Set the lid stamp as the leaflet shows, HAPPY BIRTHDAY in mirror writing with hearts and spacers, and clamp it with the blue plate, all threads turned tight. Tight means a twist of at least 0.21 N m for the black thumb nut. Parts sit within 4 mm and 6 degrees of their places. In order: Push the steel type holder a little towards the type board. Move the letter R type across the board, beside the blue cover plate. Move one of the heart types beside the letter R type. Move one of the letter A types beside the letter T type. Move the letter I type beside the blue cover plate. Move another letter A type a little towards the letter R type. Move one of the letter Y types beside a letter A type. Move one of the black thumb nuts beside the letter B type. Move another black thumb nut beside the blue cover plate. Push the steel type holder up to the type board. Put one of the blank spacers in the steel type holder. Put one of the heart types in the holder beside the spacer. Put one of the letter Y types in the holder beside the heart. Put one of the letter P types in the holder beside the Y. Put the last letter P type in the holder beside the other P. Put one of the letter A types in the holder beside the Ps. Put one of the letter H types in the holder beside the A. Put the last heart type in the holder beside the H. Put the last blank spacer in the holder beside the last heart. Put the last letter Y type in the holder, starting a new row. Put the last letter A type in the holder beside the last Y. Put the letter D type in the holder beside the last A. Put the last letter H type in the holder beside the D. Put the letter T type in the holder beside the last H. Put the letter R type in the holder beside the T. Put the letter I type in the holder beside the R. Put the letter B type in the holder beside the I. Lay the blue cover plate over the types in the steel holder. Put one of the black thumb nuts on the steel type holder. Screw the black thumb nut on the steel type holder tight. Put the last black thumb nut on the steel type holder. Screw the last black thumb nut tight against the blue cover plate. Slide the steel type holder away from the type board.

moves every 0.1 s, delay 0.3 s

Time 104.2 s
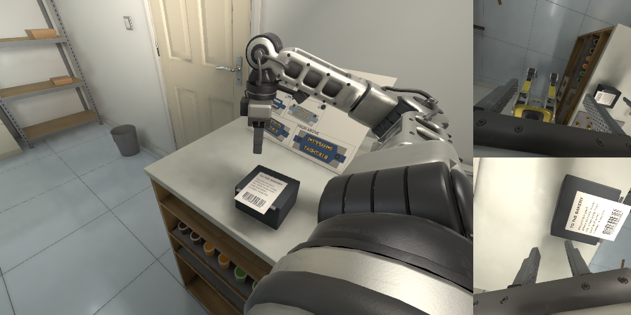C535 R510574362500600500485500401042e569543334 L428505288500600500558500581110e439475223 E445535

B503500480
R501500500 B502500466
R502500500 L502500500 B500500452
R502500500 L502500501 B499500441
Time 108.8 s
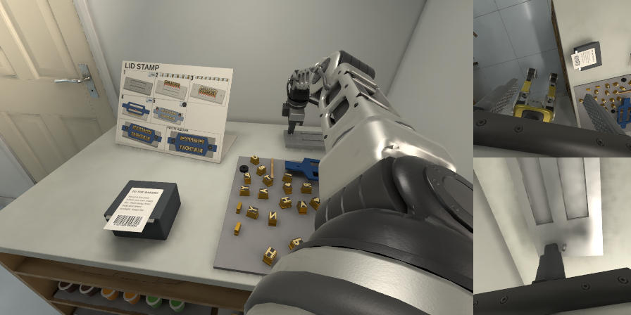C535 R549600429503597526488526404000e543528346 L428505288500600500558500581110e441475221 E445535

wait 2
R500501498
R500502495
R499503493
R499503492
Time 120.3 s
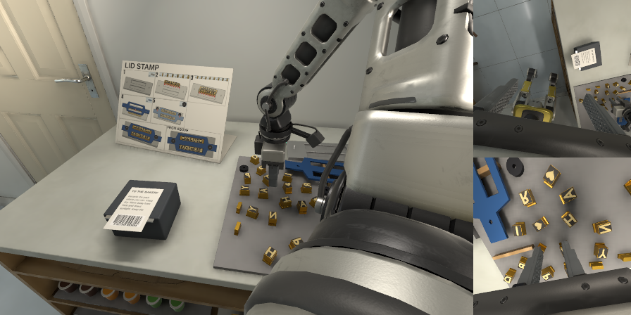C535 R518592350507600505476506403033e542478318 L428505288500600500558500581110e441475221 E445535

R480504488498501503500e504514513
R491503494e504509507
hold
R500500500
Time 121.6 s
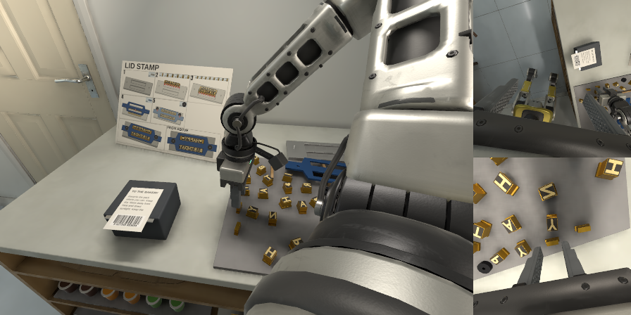C535 R498596337500600500472500404033e547489328 L428505288500600500558500581110e441475221 E445535

R500504501500500500480
R500501501
hold
hold
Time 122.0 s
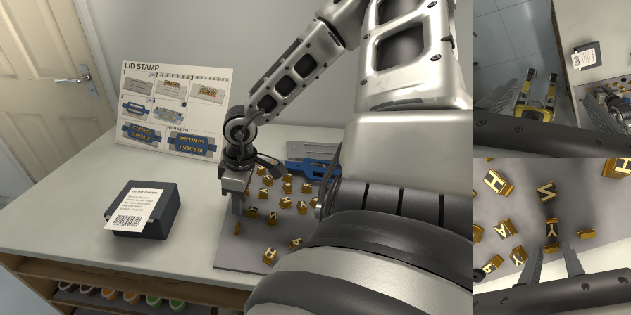C535 R498601337500600500473500404033e546492331 L428505288500600500558500581110e441475221 E445535

R500499499
R500492499
R500483500
R501477501
R503477504
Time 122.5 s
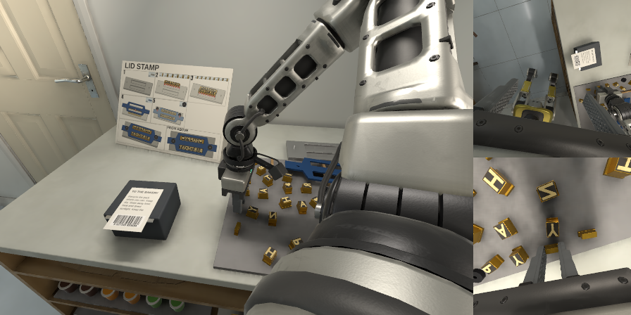C535 R498601337500600500473499404021e546492331 L428505288500600500558500581110e441475221 E445535

R511482513500499500500
R520488523
R530494534500498500500
R537498543501497500500
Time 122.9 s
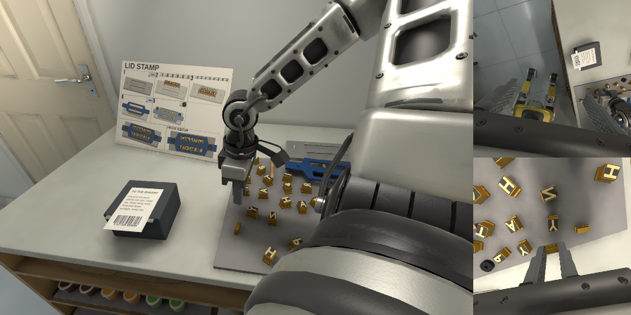C535 R499593338500600500473500404021e551489326 L428505288500600500558500581110e441475221 E445535

R541500548501497499500
R543500549500497499500
R543500549500497499500
R543500549501497499500
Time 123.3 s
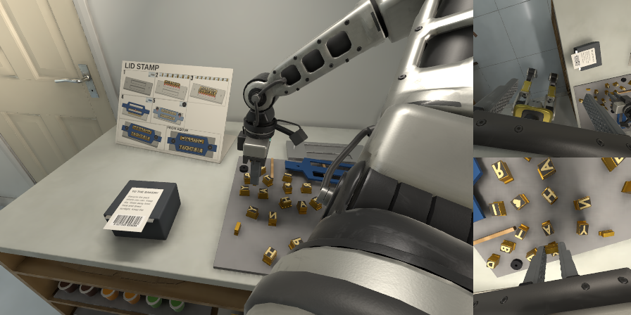C535 R508589349499600499475499403021e562492322 L428505288500600500558500581110e441475221 E445535

R542500550501498500500
R542501550501497500500
R543502550501497499500
R543504549501497499500
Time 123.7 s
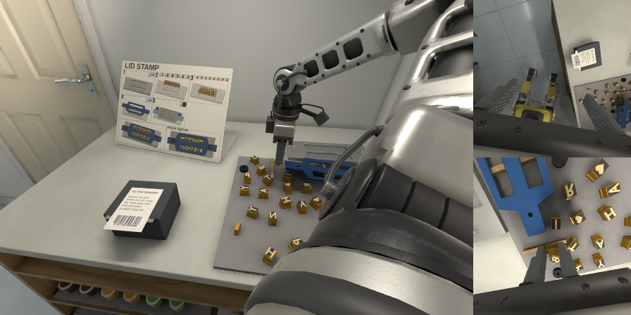C535 R527589370500600499479499402021e568499323 L428505288500600500558500581110e441475221 E445535

R540507547501497499500
R535509543501497499500
R526509531
R518507519
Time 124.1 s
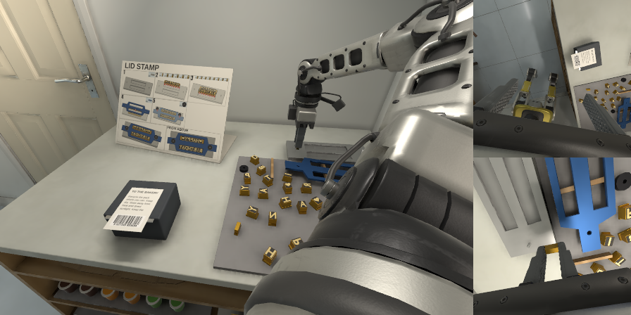C535 R547590393499600500484500401021e569511329 L428505288500600500558500581110e441475221 E445535

R509503509
hold
R500499501500500500500
hold
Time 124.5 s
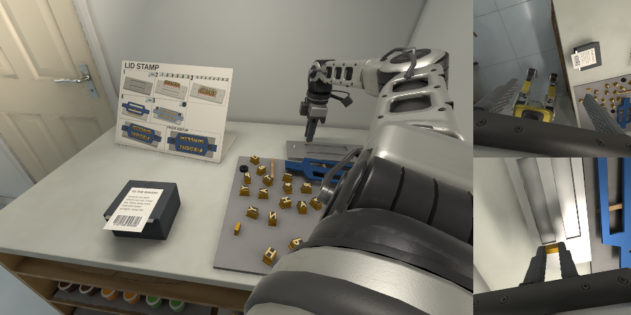C535 R559593407500600500487500401021e566527336 L428505288500600500558500581110e441475221 E445535

hold
R500502500
R499504501
R499507501
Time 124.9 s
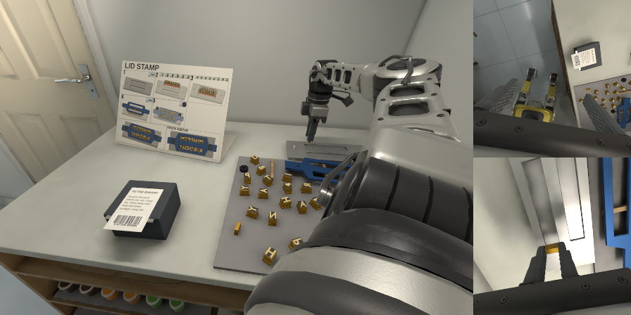C535 R560593408500600500487500401021e566529336 L428505288500600500558500581110e441475221 E445535

R500510500
R500509500500499500500
R500507500
R500504500
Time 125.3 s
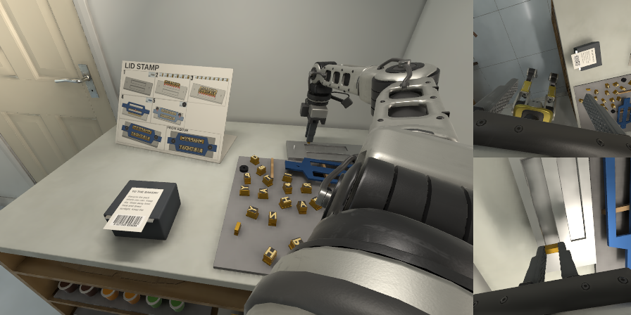C535 R559595408500600500487500401021e566531336 L428505288500600500558500581110e441475221 E445535

hold
hold
R500501500500501500500
hold
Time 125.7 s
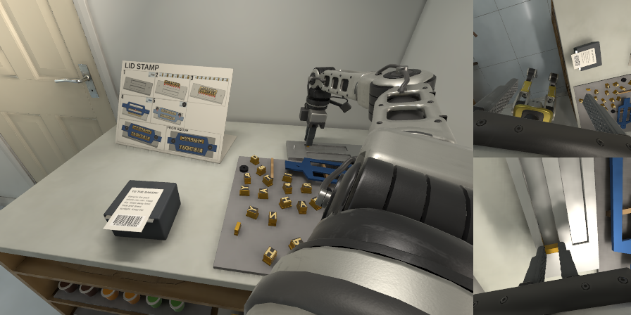C535 R559598408500600500487500401021e566533337 L428505288500600500558500581110e441475221 E445535

R500503500
R500503500
R499503501
R498501503e498522501 Le501500500
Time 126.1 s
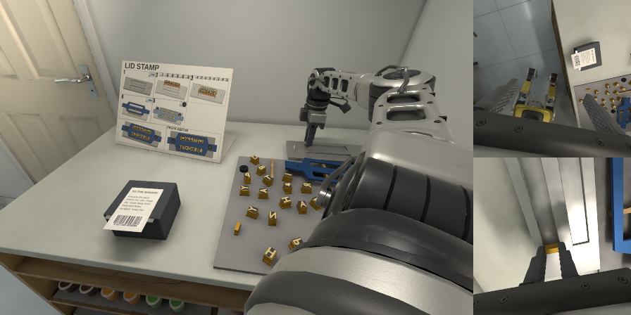C535 R559599408500600500487500401021e566533337 L428505288500600500558500581110e441475221 E445535

R497501502
R496501501
R498502501
R499504500
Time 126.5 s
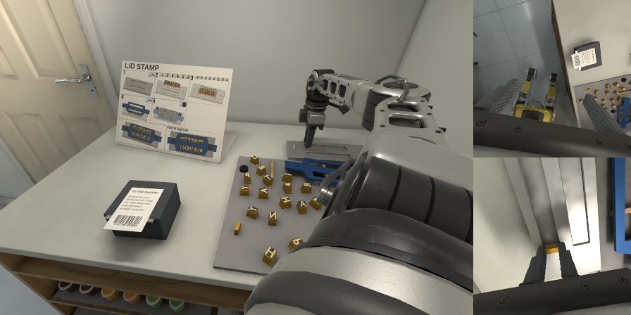C535 R559600408500600499487499401021e565538337 L428505288500600500558500581110e441475221 E445535

hold
hold
hold
R500500500
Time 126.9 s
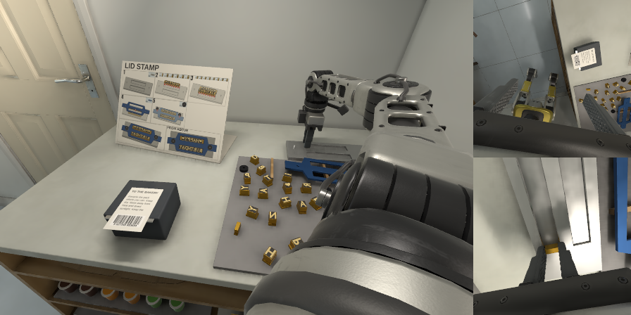C535 R558601408500600500487500401021e565538337 L428505288500600500558500581110e442475221 E445535

hold
hold
hold
R500500500500500500512
hold
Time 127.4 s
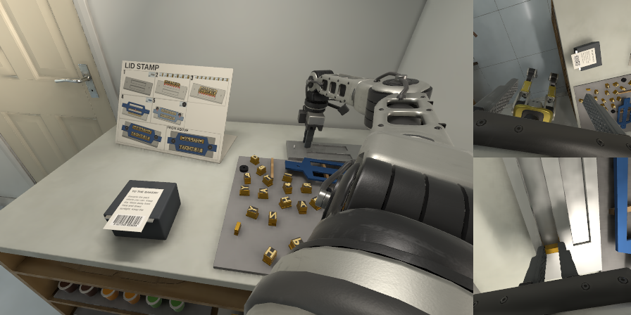C535 R559600408500600500487500401021e566537337 L428505288500600500558500581110e442475221 E445535

hold
hold
R500498500
R500493500
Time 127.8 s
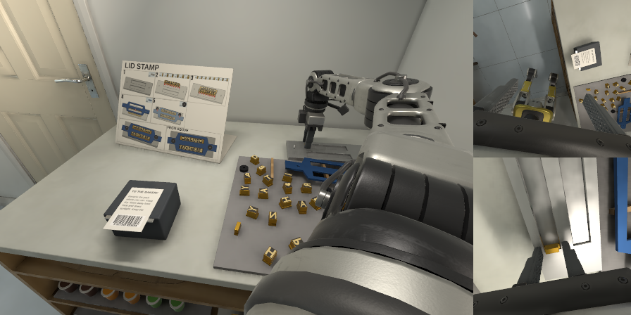C535 R559601408500600500487500401033e565537337 L428505288500600500558500581110e442475221 E445535

R497488498e499481500 Le499500500
R495485495500499500500e500468497
R495484490500498500500e502465495
R492488482500497500500e505462489
R488492474500497500500
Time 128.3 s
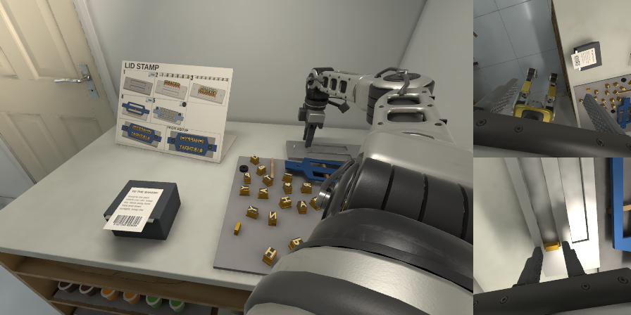C535 R558599408500600500487500401033e565533337 L428505288500600500558500581110e441475221 E445535

R485495466500496500500
R480498458500495500500
R477500453499494500500
R476501451499493500500
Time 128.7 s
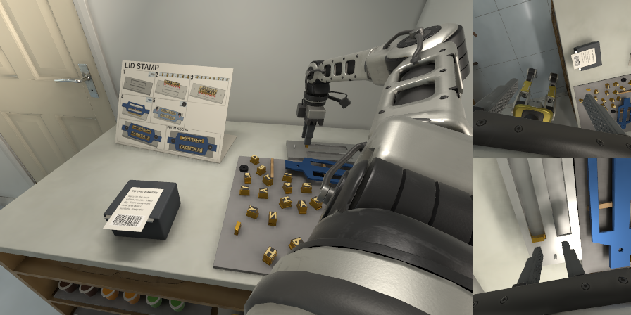C535 R554592400500600500491500400033e567516333 L428505288500600500558500581110e441475221 E445535

R476501451499493501500
R476502451499493501500
R476504453499493500500
R477507455499494500500
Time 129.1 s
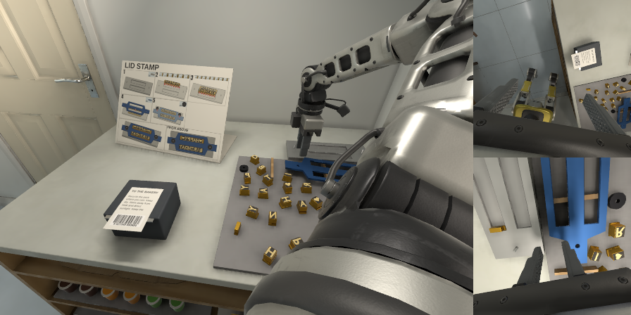C535 R546592384500600500498501400033e570502323 L428505288500600500558500581110e441475221 E445535

R481507463499495500500
R488506475500496500500
R493504486
R497501494
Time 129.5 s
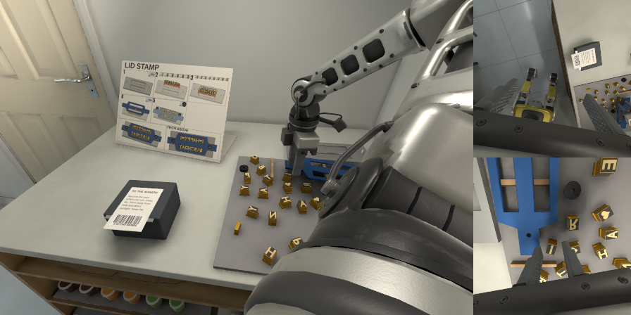C535 R535594361500600500508500400033e569493317 L428505288500600500558500581110e441475221 E445535

hold
R500500500
hold
R500503500
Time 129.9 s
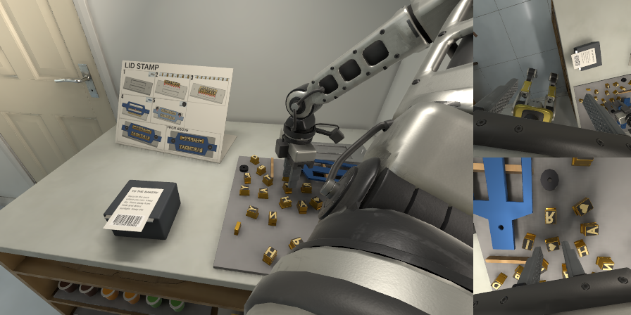C535 R531595354500600500512500401033e568491316 L428505288500600500558500581110e441475221 E445535

R500507500
R501511500500499500500
R501513500
R500512500
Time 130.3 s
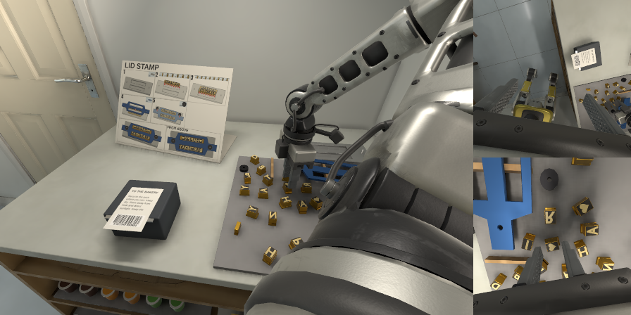C535 R531596354500600500512500401033e568491316 L428505288500600500558500581110e441475221 E445535

R500507500
R500502501500500500479
hold
R500500500
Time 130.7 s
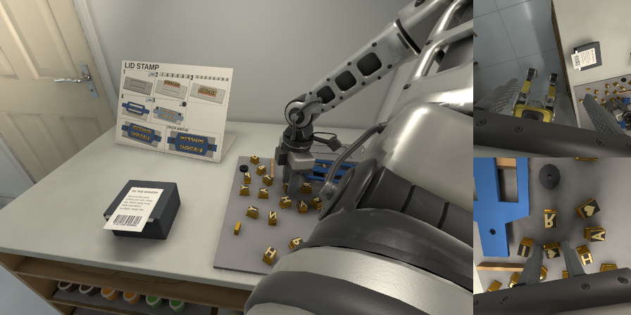C535 R531601354500600500513500401033e567493319 L428505288500600500558500581110e441475221 E445535

hold
R500496500
R500488500
R500480500
R501476501
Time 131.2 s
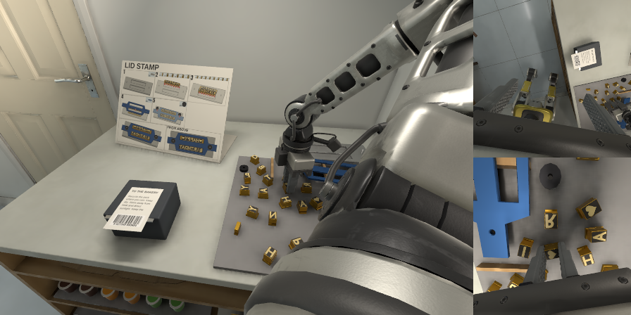C535 R532601354500600500513500401021e567494319 L428505288500600500558500581110e441475221 E445535

R504478507500501500500
R510484518500503500500
R518491530499504500500
R525497542499506500500
